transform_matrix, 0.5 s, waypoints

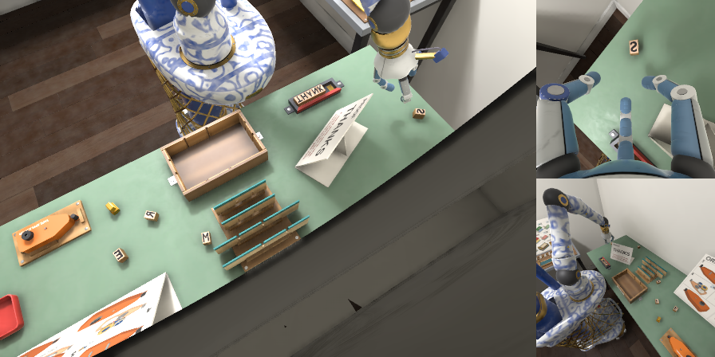R 489 307 97, 18 37 -91, 15 -93 -34, 51, tips 0 -48 147, 30 17 147, -15 9 147. Camera 737 -255 736, -34 21 -91, 59 81 -3
matrix: 0.973 0.146 0.180 0.489 0.072 -0.928 0.366 0.307 0.221 -0.343 -0.913 0.097; gripper: 0.051; thumb: 0.000 -0.048 0.147; index: 0.030 0.017 0.147; middle: -0.015 0.009 0.147

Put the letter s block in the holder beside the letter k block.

matrix: 0.875 -0.483 0.039 0.538 -0.484 -0.867 0.116 0.338 -0.022 -0.121 -0.992 0.072
